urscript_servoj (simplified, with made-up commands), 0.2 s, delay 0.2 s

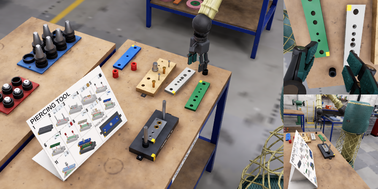R joints 144 39 15 131 -74 -42 14, 543 -283 148, 0 0 -100, 69 -72 0, 62. Torso joints 729. Base. Camera 651 1275 1387, 8 -73 -68, -99 -10 0
servoj([2.5203, 0.6828, 0.2578, 2.2944, -1.2830, -0.7346, 0.2394])
rq_move(115)
set_torso([0.729])
set_base([0.000, 0.000, 0.0000])

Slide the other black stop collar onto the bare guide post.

servoj([2.6465, 0.8188, 0.0129, 2.3368, -1.4049, -0.7322, 0.2251])
set_base([0.000, 0.000, -0.0003])
